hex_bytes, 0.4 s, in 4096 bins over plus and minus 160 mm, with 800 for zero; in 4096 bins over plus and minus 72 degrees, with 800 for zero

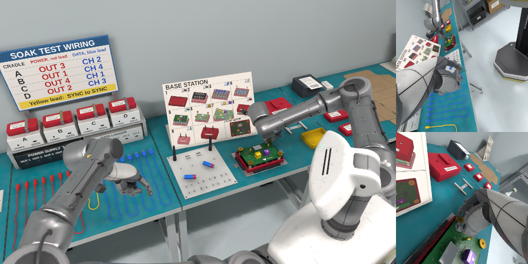R 307 944 1059, 1 100 0, 81 0 59, 15, tips 16 34 134, 26 65 136, 7 65 136, -11 44 65. L -224 767 598, -12 99 -8, -80 -14 -59, 0, tips 27 -85 102, 31 -119 131, 6 -44 70, -11 -41 63. Base. Camera 998, -1 65 76, 100 1 0

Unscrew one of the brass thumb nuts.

7FD80780080D809370FEF80581C7FC7F67F17F38008008008008187C28048017FE800800800FFF800800800800800800800800800800800800800800800
